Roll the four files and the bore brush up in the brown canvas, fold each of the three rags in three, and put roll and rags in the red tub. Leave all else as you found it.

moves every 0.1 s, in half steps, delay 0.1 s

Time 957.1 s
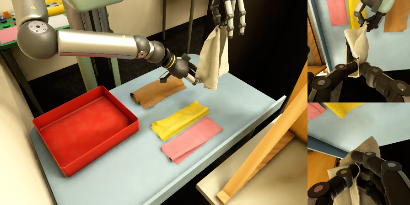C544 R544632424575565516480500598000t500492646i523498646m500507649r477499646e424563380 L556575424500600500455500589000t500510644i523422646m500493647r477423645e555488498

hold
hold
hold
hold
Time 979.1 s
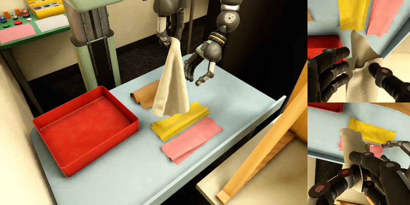C544 R511574398504600495555502584000t500494645i523496645m500509649r477496645e434487397 L537621409451574454561492421029t500524645i523478647m500478647r477478647e573532511

hold
hold
hold
hold
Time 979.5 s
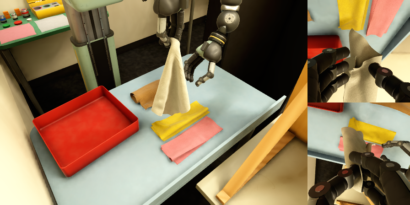C544 R511575397504600495555502584000t500494645i523496645m500509649r477496645e434487397 L537622408451574454561492421029t500524645i523478647m500478647r477478647e573532511

hold
hold
hold
hold
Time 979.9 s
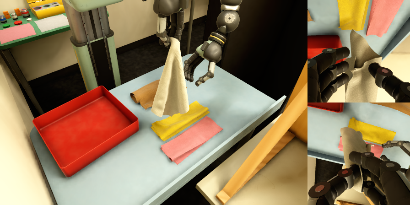C544 R511575397504600495555502584000t500494645i523496645m500509649r477496645e434487397 L537621409451574454561492421029t500524645i523478647m500478647r477478647e573532511

hold
hold
hold
hold
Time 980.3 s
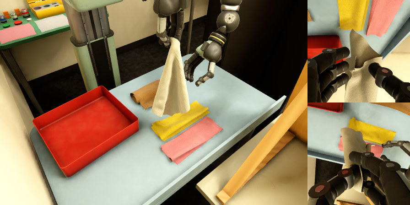C544 R511575397504600495555502584000t500494645i523496645m500509649r477496645e434487397 L537622409451574454561492421029t500524645i523478647m500478647r477478647e573532511

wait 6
L485498497e498496489
Re506498506 L472498491e496496481
L462496485
L458496484
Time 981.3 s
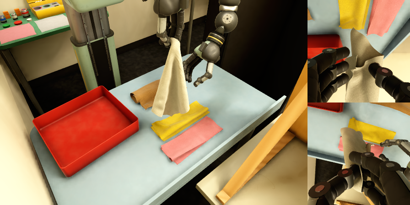C544 R511575397504600495555502584000t500494645i523496645m500509649r477496645e434487397 L535622408451574454561492421029t500524645i523478647m500478647r477478647e573532510

L465500484
L474498485
L480500487
L482500491
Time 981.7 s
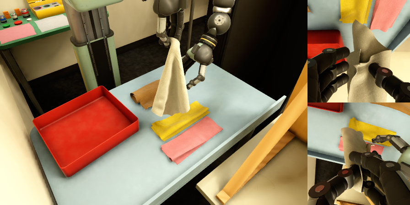C544 R511575397504600495555502584000t500494645i523496645m500509649r477496645e434486397 L527621404451574454561492421029t500524645i523478647m500478647r477478647e572532506

L487500494
L489500495
hold
hold
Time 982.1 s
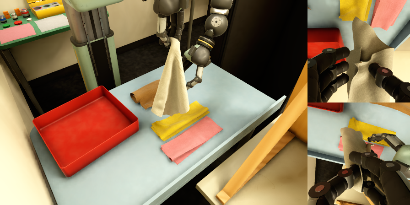C544 R511575397504600495555502584000t500494645i523496645m500509649r477496645e434486397 L525622402451574454561492421029t500524645i523478647m500478647r477478647e572533503

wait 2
Lt500496500i500504500m500504500r500504500
Lt500495500i500505500m500506500r500505500
Lt500495500i500505500r500505500
Lt500495500i500505500m500506500r500505500
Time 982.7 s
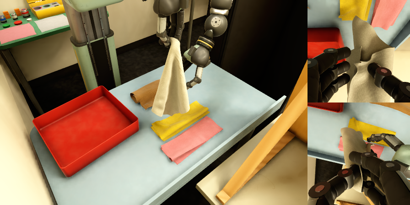C544 R511575397504600495555502584000t500494645i523496645m500509649r477496645e434486397 L525622402451574454561492421023t500522645i523480647m500480647r477481647e572533503

Lt500495500i500505500m500506500r500505500
Lt500495500i500505500m500506500r500505500
Lt500495500i500505500m500506500r500505500
Lt500495500i500506500m500506500r500506500
